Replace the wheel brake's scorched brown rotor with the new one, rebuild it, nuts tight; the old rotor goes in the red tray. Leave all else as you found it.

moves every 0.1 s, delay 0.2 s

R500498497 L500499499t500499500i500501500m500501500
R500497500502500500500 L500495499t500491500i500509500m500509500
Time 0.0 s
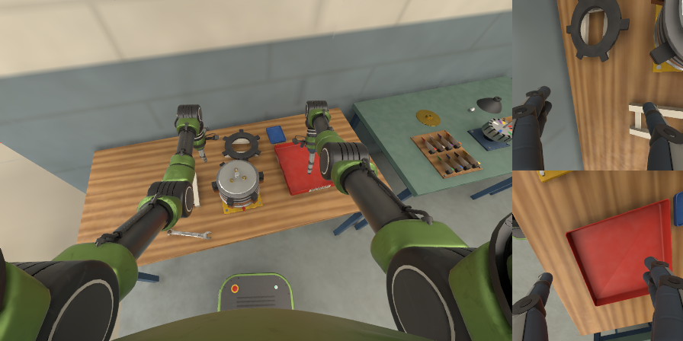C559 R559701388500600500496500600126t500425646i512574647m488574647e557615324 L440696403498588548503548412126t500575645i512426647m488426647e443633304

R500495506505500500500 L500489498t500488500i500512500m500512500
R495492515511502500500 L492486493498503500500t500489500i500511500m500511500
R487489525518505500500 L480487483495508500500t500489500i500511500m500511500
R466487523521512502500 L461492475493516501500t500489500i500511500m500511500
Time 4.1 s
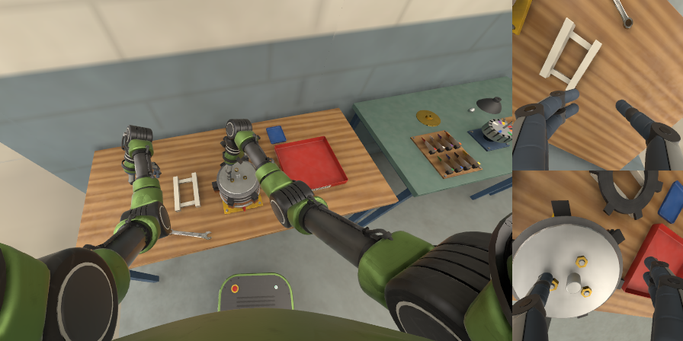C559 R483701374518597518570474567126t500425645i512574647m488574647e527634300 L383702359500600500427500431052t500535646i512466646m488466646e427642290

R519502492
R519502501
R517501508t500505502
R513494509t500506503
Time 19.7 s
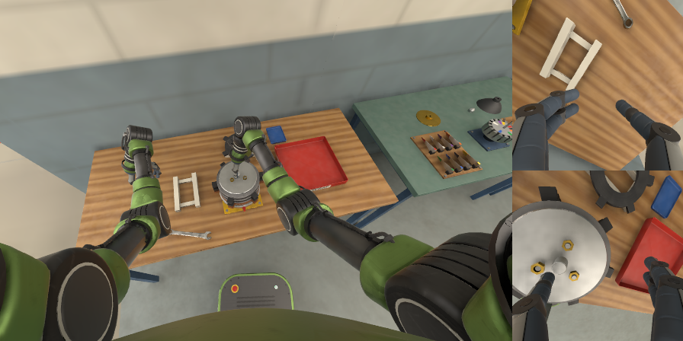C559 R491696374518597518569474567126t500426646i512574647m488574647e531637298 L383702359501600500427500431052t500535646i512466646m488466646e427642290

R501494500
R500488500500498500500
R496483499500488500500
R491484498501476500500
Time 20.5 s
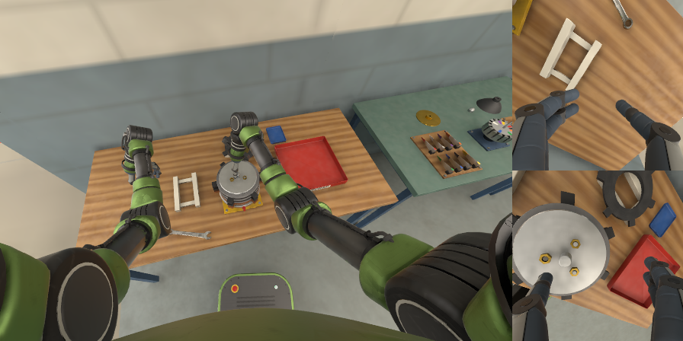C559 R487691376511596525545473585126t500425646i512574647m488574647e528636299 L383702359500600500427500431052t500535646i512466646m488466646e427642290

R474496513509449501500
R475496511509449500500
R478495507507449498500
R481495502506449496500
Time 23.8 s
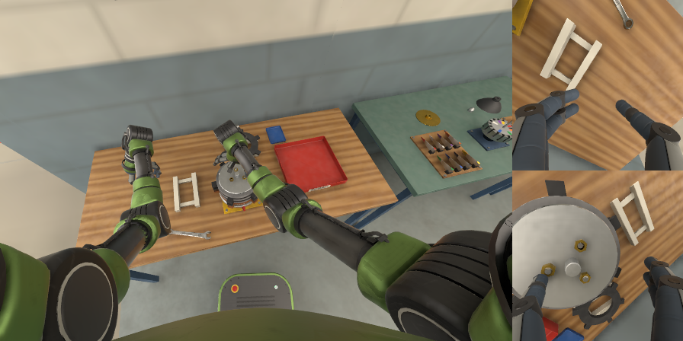C559 R472700373467594509410466526126t500419643i512574647m488574647e520632299 L383702359500600500427500431052t500535646i512466646m488466646e426641290

R494485482t500509504
R499493468
R503505470t500499500
R506512482t500497499
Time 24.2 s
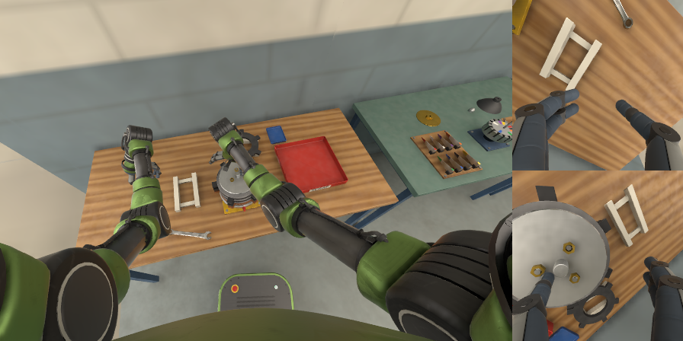C559 R469696368467594510410466526126t500429647i512574647m488574647e521634297 L383702359501600500427500431052t500535646i512466646m488466646e427642290

R511512497
R514508507t500498499
R514503512
R511500515
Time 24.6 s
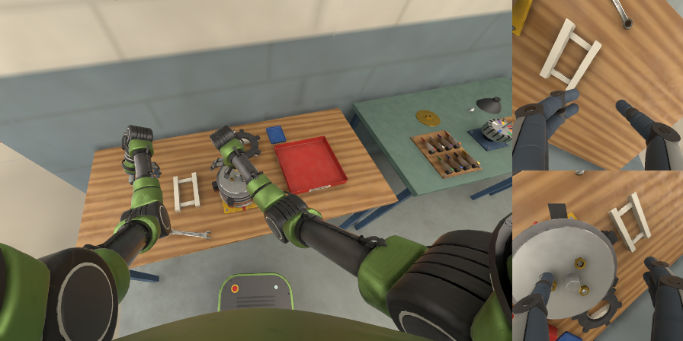C559 R472700366467594509410465526126t500426646i512574647m488574647e523637294 L383702359500600500427500431052t500535646i512466646m488466646e427642291

R505499518
R498499518
R490499514
R485497508t500506503
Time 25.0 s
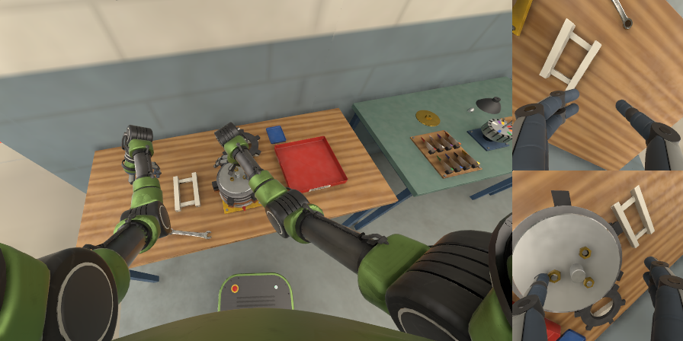C559 R473700372467594509410466527126t500420643i512574647m488574647e522635298 L383701360500600500427500431052t500535646i512466646m488466646e426641291

R485490503t500508503
R488484498t500510504
R493486482t500511504
R498493468
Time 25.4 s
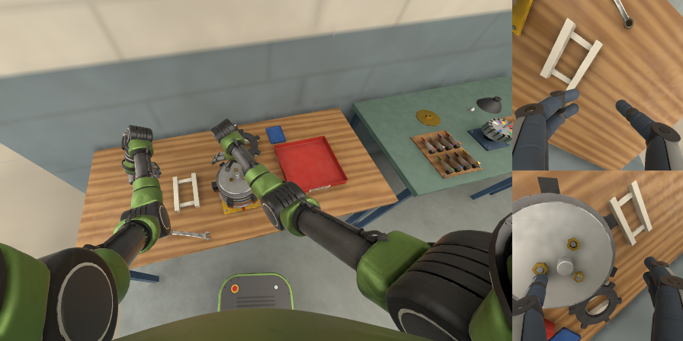C559 R469697373467594510409466525126t500426646i512574647m488574647e520631299 L383702359500600500427500431052t500535646i512466646m488466646e427642290

R503504470t500499500
R506512482t500496499
R511512497
R514508507
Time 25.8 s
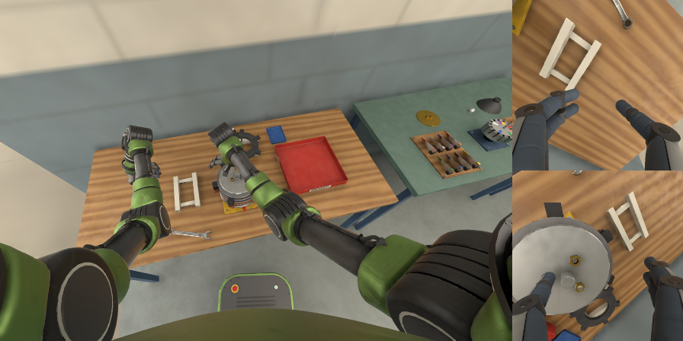C559 R470698366467594510410465526126t500426646i512574647m488574647e522637294 L383701359500600500427500431052t500535646i512466646m488466646e427642291

R514503512
R511500515
R505499518
R498499518
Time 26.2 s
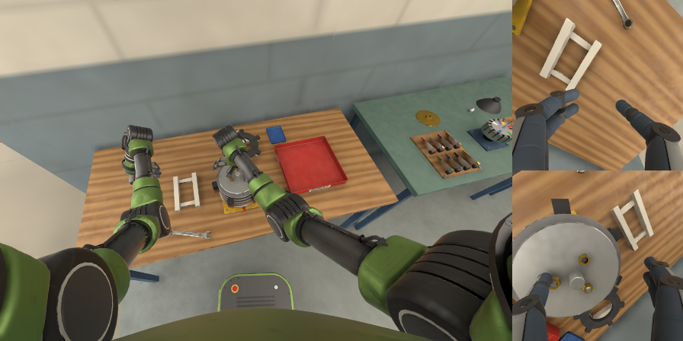C559 R474700369467594509410466527126t500421644i512574647m488574647e524637296 L383702360500600500427500431052t500535646i512466646m488466646e427642291

R490499514t500505502
R485497508t500507503
R485489503t500509504
R488482500t500511505
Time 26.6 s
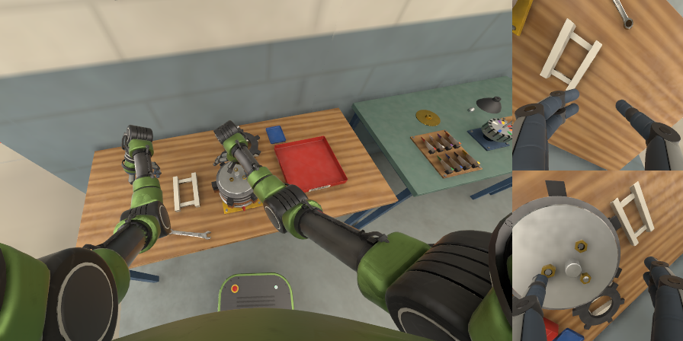C559 R471700373467594510410466526126t500419642i512574647m488574647e521632299 L383702359500600500427500431052t500535646i512466646m488466646e426641290

R492483498t500511505
hold
Rt500499500
Rt500497499
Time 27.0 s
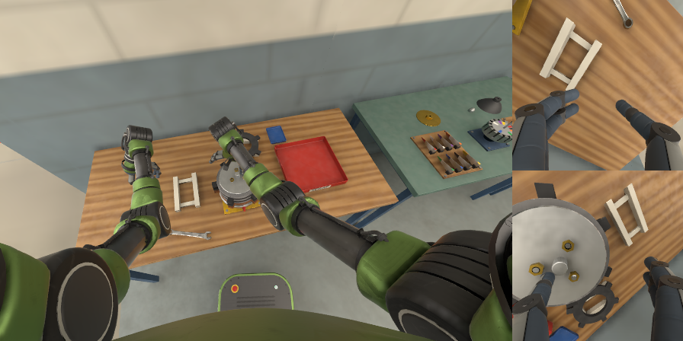C559 R469696373467594510410466525126t500429647i512574647m488574647e520631300 L383702359501600500427500431052t500535646i512466646m488466646e427642290

Rt500497498
hold
hold
R502500482t500499500
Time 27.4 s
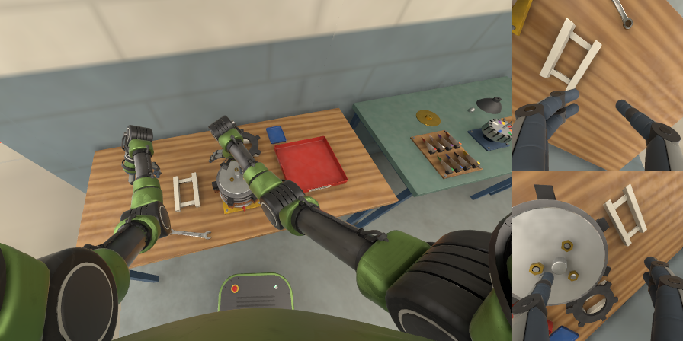C559 R469696373467594510410465526126t500426646i512574647m488574647e519631300 L383702359500600500427500431052t500535646i512466646m488466646e427642290

R502502468
R504509469
R506513481
R511512497
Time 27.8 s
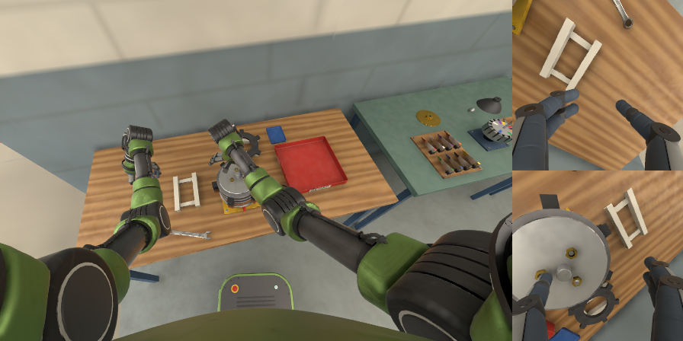C559 R469696367467594510410465526126t500425646i512574647m488574647e522636294 L383702359501600500427500431052t500535646i512466646m488466646e427642290

R514508506
R514503512
R511500515
R505499519
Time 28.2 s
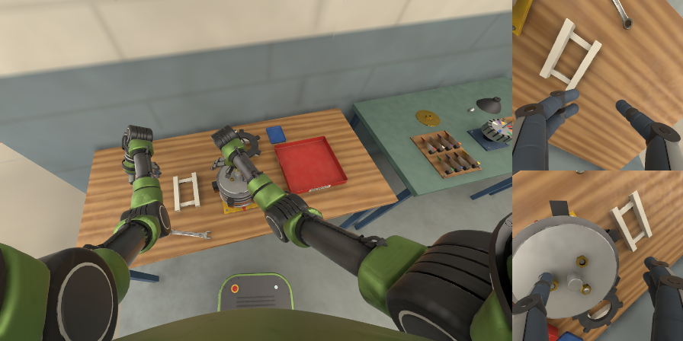C559 R472700367467594509410466527126t500424645i512574647m488574647e523637294 L383702360501600500427500431052t500535646i512466646m488466646e427642291

R498499519
R490499514t500505502
R485497507t500507503
R485489502t500508503
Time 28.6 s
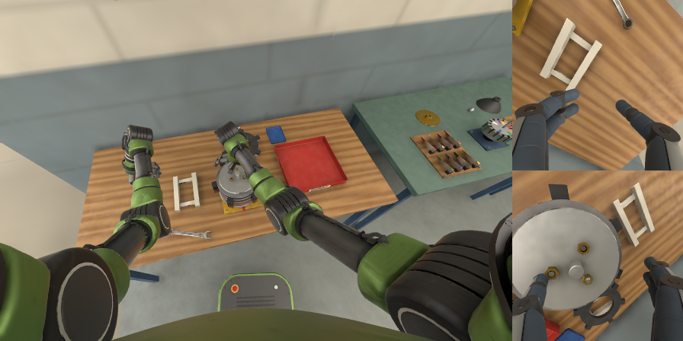C559 R473700372467594509410466527126t500420643i512574647m488574647e521633299 L383702359500600500427500431052t500535646i512466646m488466646e426641291

R488482497t500510504
R493484482t500509504
R499492469t500505502
R504505470t500499500
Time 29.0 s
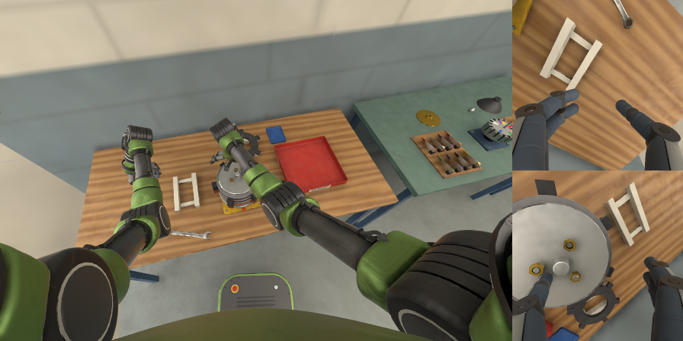C559 R469696372467594510410465525126t500428646i512574647m488574647e520632299 L383702359501600500427500431052t500535646i512466646m488466646e427642290

R506513482t500497499
R511513498t500496499
R514508507t500497499
R514503512
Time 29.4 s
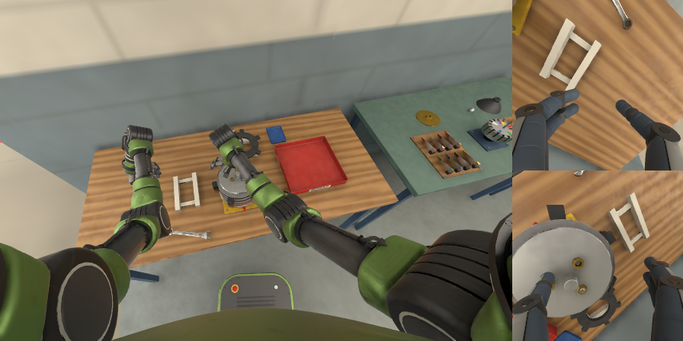C559 R470699366467594510410465526126t500426646i512574647m488574647e522637294 L383701360500600500427500431052t500535646i512466646m488466646e427642291

R511500515
R505499519
R498498519t500503501
R490498514t500506502
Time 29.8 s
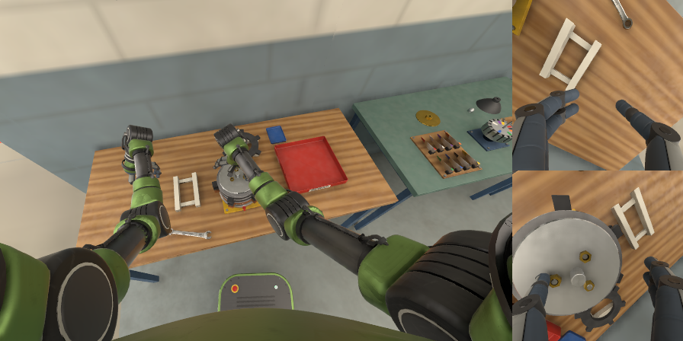C559 R474700370467594509410466527126t500420644i512574647m488574647e523636297 L383701360500600500427500431052t500535646i512466646m488466646e427642291

R485497507t500507503
R485489503t500508503
R488482497t500509504
R493483481t500509504
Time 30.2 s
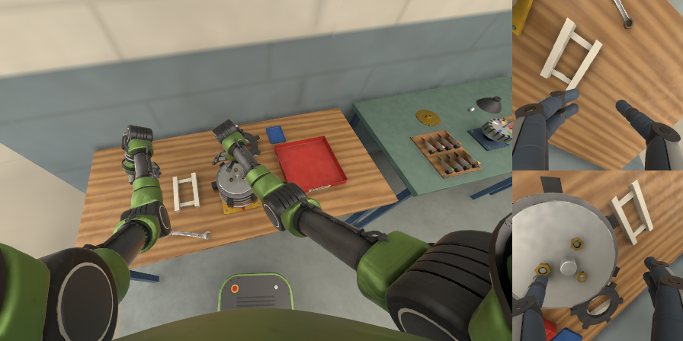C559 R470699373467594510410466525126t500423644i512574647m488574647e520631299 L383702359500600500427500431052t500535646i512466646m488466646e427642290

R499491468t500504502
R504505470t500499500
R507513483t500497499
R511513498
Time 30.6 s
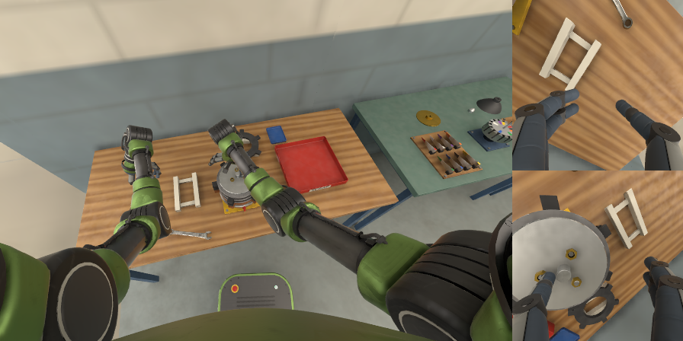C559 R469696367467594510410465525126t500428647i512574647m488574647e522636295 L383702359501600500427500431052t500535646i512466646m488466646e427642290

R514508507t500498499
R514503512
R511500515t500498499
R505499519
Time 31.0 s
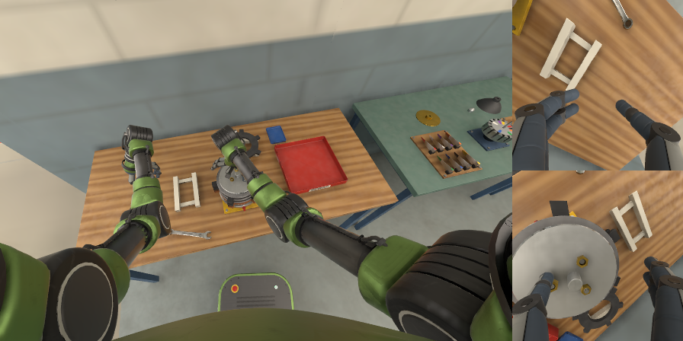C559 R472700367467594509410466527126t500426646i512574647m488574647e523637294 L383702360500600500427500431052t500535646i512466646m488466646e427642291

R498498519
R490498514t500505502
R485497508t500507503
R485489503t500508504
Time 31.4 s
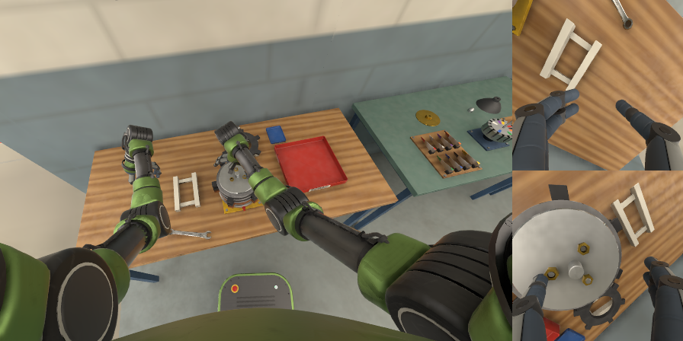C559 R472700372467594509410466526126t500419643i512574647m488574647e521633298 L383702359500600500427500431052t500535646i512466646m488466646e426641290

R488481500t500509504
R493482498t500509504
R498487498t500504502
Rt500499500
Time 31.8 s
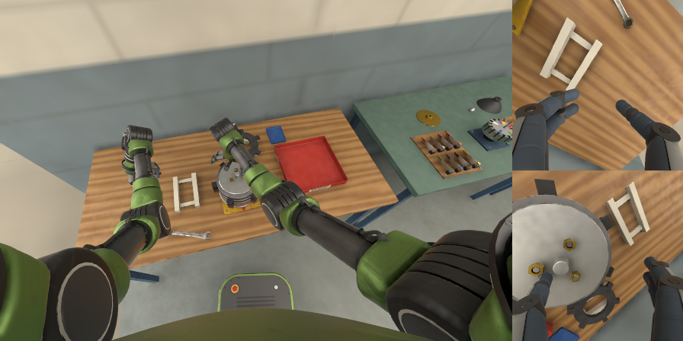C559 R469696373467594510410466525126t500427646i512574647m488574647e520631300 L383702359501600500427500431052t500535646i512466646m488466646e427642290

Rt500497499
hold
Rt500498499
R501500490
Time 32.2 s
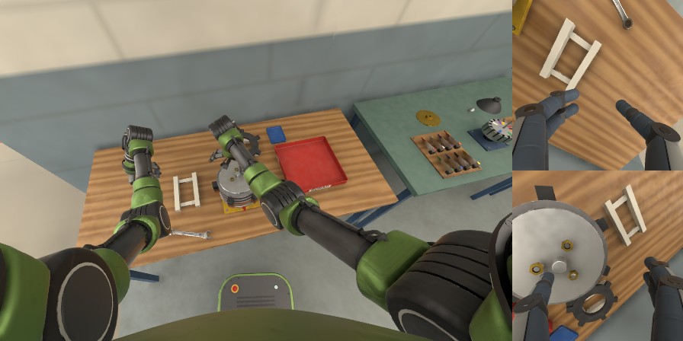C559 R469695374467594510410465526126t500426646i512574647m488574647e520631300 L383702359500600500427500431052t500535646i512466646m488466646e427642291

R501500473
R503505467
R505513474
R508516489
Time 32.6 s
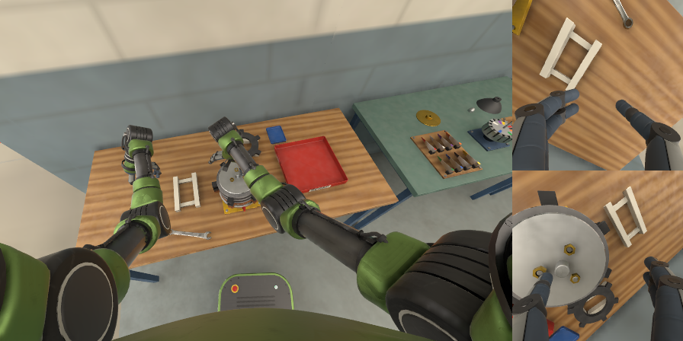C559 R469696367467594510410465526126t500425646i512574647m488574647e521635295 L383702359501600500427500431052t500535646i512466646m488466646e427642290

R513512502
R515505510
R514501514
R508499517
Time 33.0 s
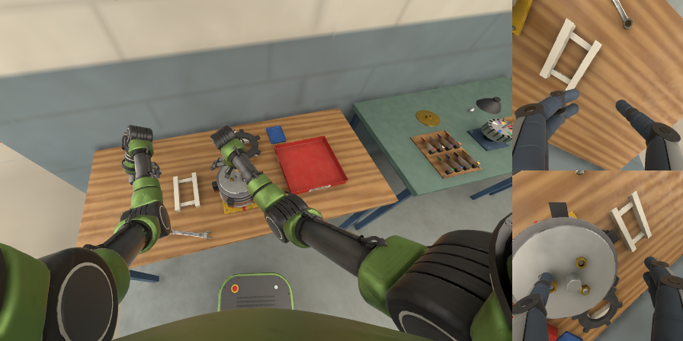C559 R472700366467594509410465526126t500425646i512574647m488574647e523637294 L383702359500600500427500431052t500535646i512466646m488466646e427642291

R501498519
R493498516
R486498510t500506502
R484493505t500507503
